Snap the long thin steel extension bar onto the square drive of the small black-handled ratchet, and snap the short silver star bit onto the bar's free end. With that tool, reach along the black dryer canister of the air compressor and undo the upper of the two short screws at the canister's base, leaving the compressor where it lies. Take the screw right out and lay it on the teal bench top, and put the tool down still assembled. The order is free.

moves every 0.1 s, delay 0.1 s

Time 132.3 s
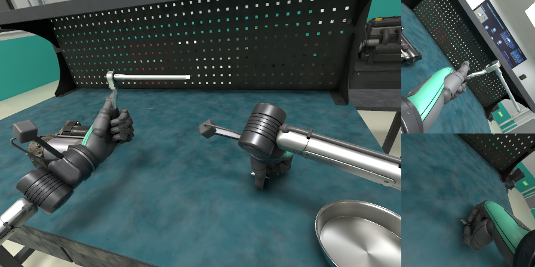C531 R528591343501600500548500588002t518534606i519558608m507544575r490540566l479539559e581550264 L463548357591489539540508409000t554400578i522460558m506461551r488462547l471457554e385579248 E519513

Rt501508496i502493496m500500498r500500498l500500499
R500500499t502515491i503487491m500500497r500500497l501500497
Rt502518490i503484490
R500499500500500501500m500500497r500500497
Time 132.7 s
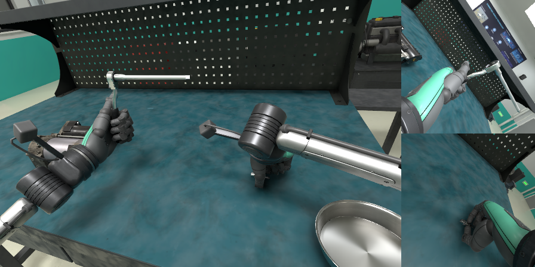C531 R528591343501600500547500588000t518535605i519556607m507544573r490540564l478539558e581550264 L463548357591489539540508409000t554400578i522460558m506461551r488462547l471457554e385579248 E519513

R500499500t502517491i503483490m500500497r500500497l501501498
R500499500500500500500i503483489m500500497l501500498
Rm500500497r500500497l500500498
Rm500500497l500500498
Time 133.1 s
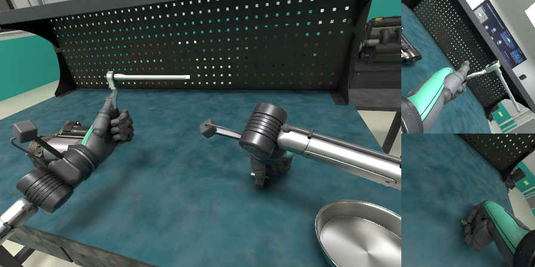C531 R528591343500600500547500588000t517536605i519556607m507544569r490540561l479540555e581550264 L463548357591489539540508409000t554400578i522460558m506461551r488462547l471457554e385579248 E519513

R500498499
R500495499m500500497r500501498l500501498
R500489500
R500482500m500500497r500501498l500501498
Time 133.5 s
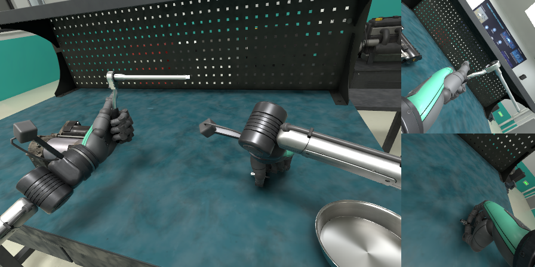C531 R528590343500600500547500588000t517536605i519556607m507544566r490540559l479540553e581549264 L463548357591489539540508409000t554400578i522460558m506461551r488462547l471457554e385579248 E519513

R501476499500499500500
R501468498500497500500
R501460498500495500500m500501499r500501499l500501499
R501454497500492499500e503477500
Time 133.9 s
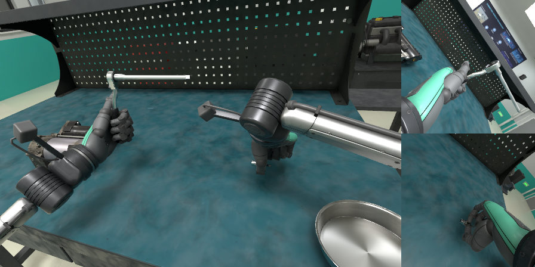C531 R528580343500600500546500589000t517536605i519556607m507544563r490541557l478541551e581545265 L463548357591489539540508409000t554400578i522460558m506461551r488462547l471457554e385579248 E519513

R502450496500490499500e504474499
R502447495500490500500r499502499e503475498
R502447495500490500500
R502447496500490499500
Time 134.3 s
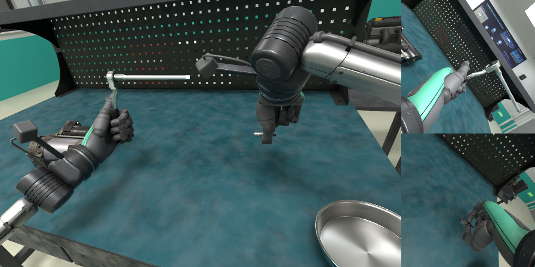C531 R529556341501600500532500595000t517536605i519556607m507545563r490542556l478542551e583533264 L463548357591489539540508409000t554400578i522460558m506461551r488462547l471457554e385579248 E519513

R501450496499490499500 L502500499
R499454496500491500500 L505500498
R497462497500492500500 L510500497501500499500
R495474499500495500500 L515500496
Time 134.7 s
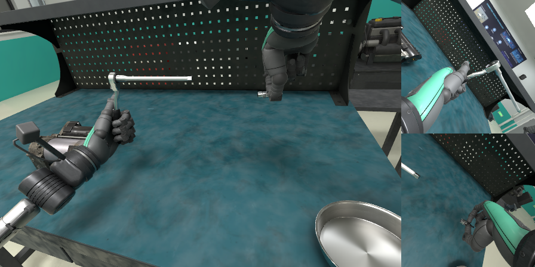C531 R529535340501600500518500598000t517536605i519556607m507545563r490543556l478542551e580524264 L465548357591488539540508409000t554400578i522460558m506461551r488462547l471457554e387581248 E519513

R491486500500497500500 L520500495501500498500
R490495501 L522500495502500498500
R490498501t503517491i503482488e494495501 L523500494502500498500
R493499501 L523501494501500498500
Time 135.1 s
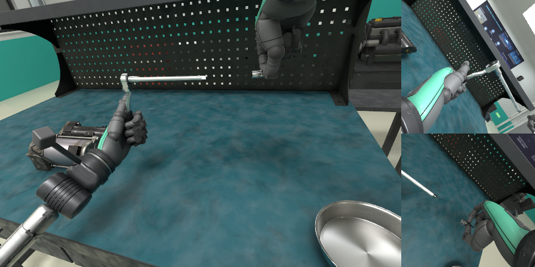C531 R526529340502600499514500599000t517536605i519556607m507545563r490543556l478542551e577522265 L472549355591485539540509409000t554400578i522460558m506461551r488462547l471457554e392588249 E519513

R496500500 L523500494501500498500
R498500500 L521500494501500499500
L518500495502500499500
L513500496
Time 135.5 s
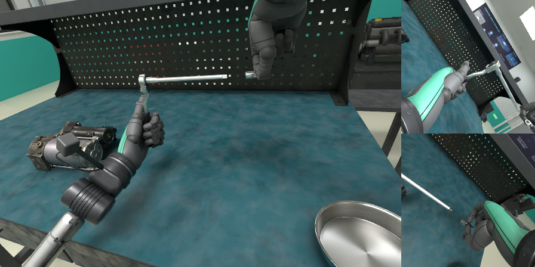C531 R524530340502600499514500599000t517536605i519556608m507545563r490543556l478542551e576521265 L483549352590481538541510409000t554400578i522460558m506461551r488462547l471457554e404597250 E519513

R500499499 L508500497
hold
hold
L500499500
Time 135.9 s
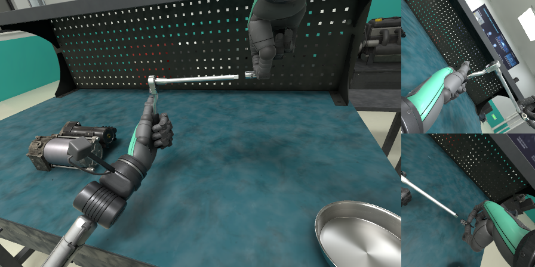C531 R524529340502600500514500599000t517536605i519556608m507545563r490543556l478542551e576521265 L486549351590481538541510409000t554400578i522460558m506461551r488462547l471457554e406599251 E519513

hold
hold
R500499499499501500500 L500497500502500499500
R499497498498501500500e498493499 L500495501504500499500
R498495497496501501500e496487498 L500493503508500499500
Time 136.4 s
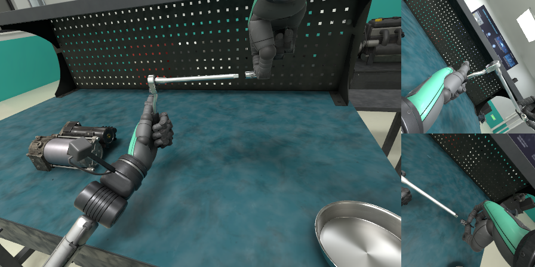C531 R523529340501600498515502599000t517536605i519556608m507545563r490543556l478542551e575519265 L486548352590479538541513410000t554400578i522460558m506461551r488462547l471457554e407599251 E519513

R499494497494502501500i504482487e494489498 L501490504511500499500
R499493497494503501500e491487499 L501487503512500498500i500499500m499498502r500499502l500499500
R499494497493503502500e491489499 L501488504513500498500i500498499
R498492496493502502500e489487500 L501487505513499498500
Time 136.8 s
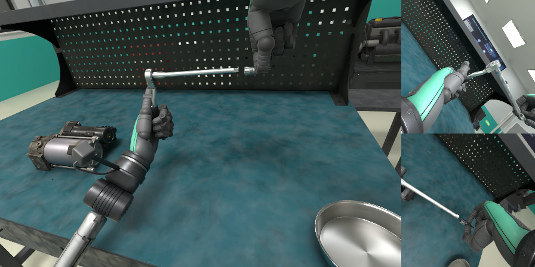C531 R523527339499600490518510598000t517536605i519556608m507545563r490543556l478542551e573516265 L486544353590471534541525412000t554400578i522460559m506461551r488462548l471457554e412602252 E519513

R498493496493502501500e489490499 L501488505513500498500
R498493496494503501500e488489500 L500487504513500498500i500497498m499496501r499498497l500500498
R499493497494503501500e489489498 L500488504512500498500
R499494497495502501500e491491498 L500491503509500498500
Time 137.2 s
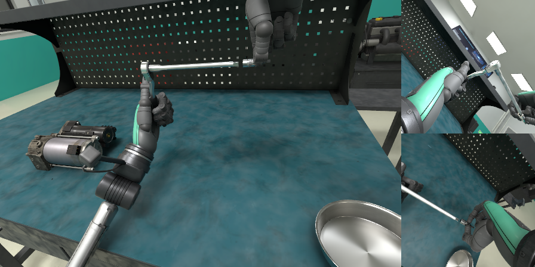C531 R522524337496598480522520595000t517536605i519556608m507545563r490543556l478542551e568511264 L486538355589462527542541419000t554400578i522460558m506461552r488462549l471457554e420604255 E519513

R499497498497501501500e495495499 L500494502505500499500r500498498
Re498495499
L501500501500500500500l500500499
hold
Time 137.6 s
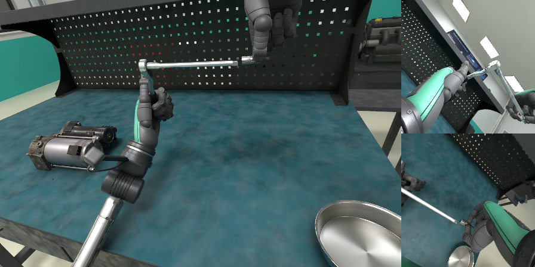C531 R522522336495597476523524594000t518536605i519556608m507545563r490543556l478542551e566508264 L486535356588459524543547423000t554400578i522459558m505461551r488462548l471457553e424605258 E519513

hold
Ll500499499
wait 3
L501502502499500500500l500500499
R502501502
R502501503t503516491i504482486
Ll500499499
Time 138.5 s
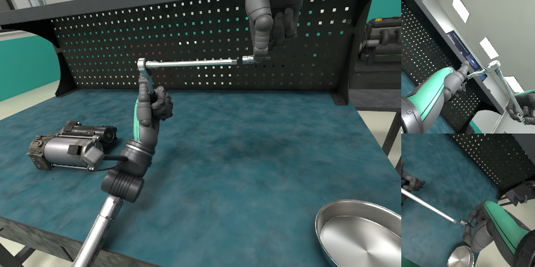C531 R522522336495597477523524594000t518536605i519556608m507545563r490543556l478542551e566508264 L486535356588459524543547423000t554400578i522459558m505461551r488462548l471458553e424605258 E519513

hold
hold
R500500500501500500500
R499501499502500501500
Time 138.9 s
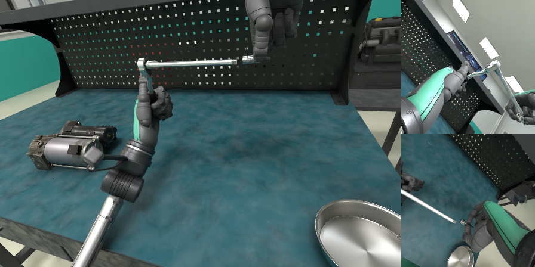C531 R522522336495597477523523595000t518536605i519556608m507545563r490543556l478542551e566508264 L486535356588459524543547423000t554400578i522460558m505461551r488462548l471457552e424605258 E519513

R499501499504500502500
R499501498504500502500
R498501498504500502500
R498500499503500502500
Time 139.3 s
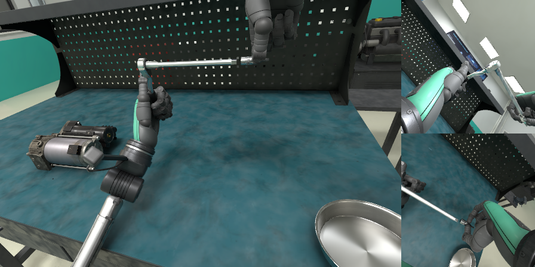C531 R521523335493598483522518596000t518536605i519556608m507545563r490543556l478542551e571509263 L486535356588459524543547423000t554400578i522460558m505461551r488462548l471457552e424605258 E519513

hold
hold
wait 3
R500501500
hold
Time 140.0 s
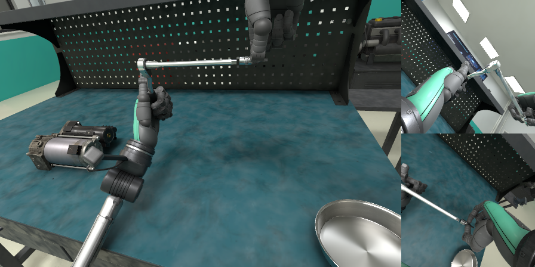C531 R521523335492598484522517596000t518536605i519556608m507545563r490543556l478542551e572509263 L486535356588459524543547423000t554400578i522460558m505461551r488462548l471457552e424605258 E519513

R500501501
R499501501
hold
R499501502
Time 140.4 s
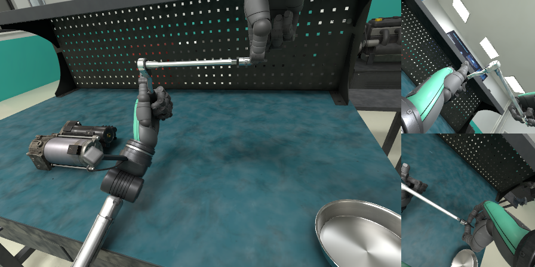C531 R520523334492598484522517596000t518536605i519556608m507545563r490543556l478542551e572509263 L486535356588459524543547423000t554400578i522460558m505461551r488462548l471457552e424605258 E519513

R498500502
R498500502
R498500502
R498501502t503516492i504482485
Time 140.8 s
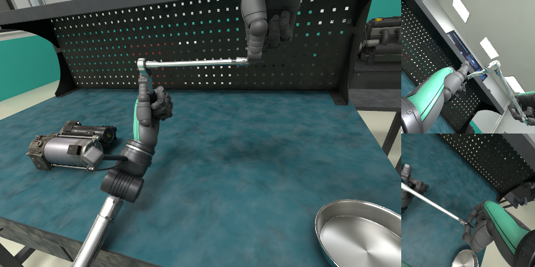C531 R519523335492598484522517596000t518536605i519556608m507545563r490543556l478542551e571509263 L486535356588459524543547423000t554400578i522460558m505461551r488462548l471457552e424605258 E519513

R497501502
hold
R499500502
hold
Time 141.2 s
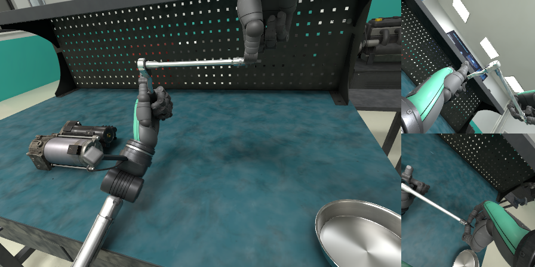C531 R518523335492598484522517596000t518536605i519556607m507545563r490543556l478542551e570509264 L486535356588459524543547423000t554400578i522460558m505461551r488462548l471457552e424605258 E519513

hold
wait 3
R500502502
R499502502
hold
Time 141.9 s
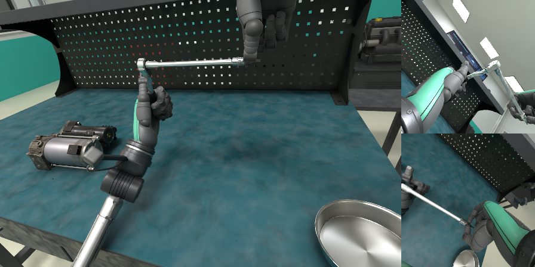C531 R518523335492598484522517596000t518536605i519556607m507545563r490543556l478542551e570509264 L486535356588459524543547423000t554400578i522460558m505461551r488462548l471457552e424605258 E519513

hold
Rt501508497i502490494
Rt501500500i500499500 L502502501
Rt500499500i500501500
Rt500499500i500502500
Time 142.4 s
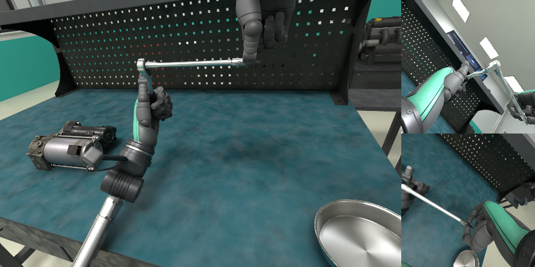C531 R518523335492598484522517596001t518534606i519556608m507545563r490543556l478542551e569509264 L486535356588459524543547423000t554400578i522460558m505461551r488462548l471457552e424605258 E519513

Rt500498499i500502499
Rt501498500 L502502502
hold
hold
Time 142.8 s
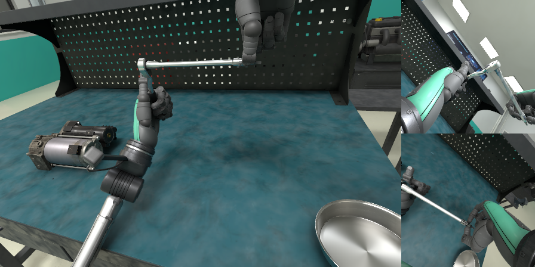C531 R517523335492598484522517596004t518532606i519559607m507545563r490543556l478542551e570509264 L486535356588459524543547423000t554400578i522460558m505461551r488462548l471457552e424605258 E519513

R502500501500501500500
R504501501500504500500t500501500i500502500m500499505r500498504l501498504
R506501501500507500500t499501500m500498507r500499504l500499503
R506501501500507500500m500498507r500498507l501498506
R505501501500505500500m500500506
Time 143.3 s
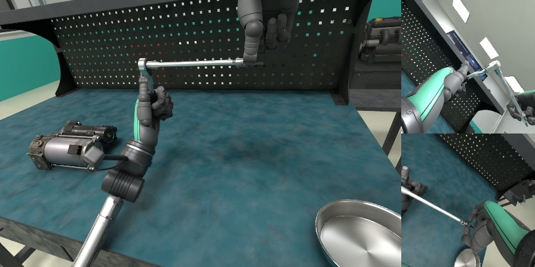C531 R519523335491598485527517595004t518533606i519560607m507543567r490542559l478540553e570509264 L486535356588459524543547423000t554400578i522460558m505461551r488462548l471457552e424605258 E519513

Rm499501505r500500504l500500503 L502502501
Rr500500502l500500502
Rt500502501i500498501r500499503l500499503
Rt500505501i500496501m500500501
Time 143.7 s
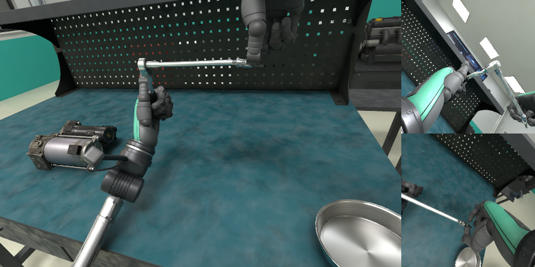C531 R520523335490599486531517593004t518533606i519561607m506543574r490541564l478540558e571509263 L486535356588459524543547423000t554400578i522460558m505461551r488462548l471457552e424605258 E519513

L502502502
Rt500503500i500495500l501500500
Rt500498499i500499499
Rt500503496i501493496m500500499r500501499l501501499
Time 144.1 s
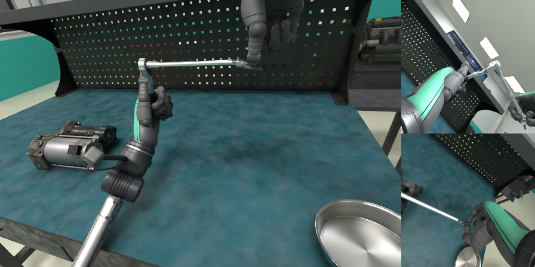C531 R520523335490599486531517594000t517536607i518558609m506543574r490540566l478539560e571509263 L486535356588459524543547423000t554400578i522459558m505461551r488462548l471457552e424605258 E519513

Rt501510493i502489492m500500497r500500497l501500497
Rt502514491i503486491
Rt502514492m500500497r500500497l501500497 Li500498499
Rt502515492i503485491m500500497r500500497l501500497 Lt499500500r500499498l500500499
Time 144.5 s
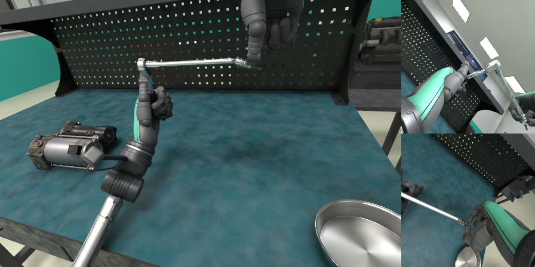C531 R520523335490599486531517594000t517536606i518557608m506543571r490540563l479539557e571509263 L486535356588459524543547423000t554400578i522459558m505461551r488462548l471457552e424605258 E519513

Rm500500497
Rm500500497r500500497l500500498
Rt502515491m500500497r500501497l500500498
hold
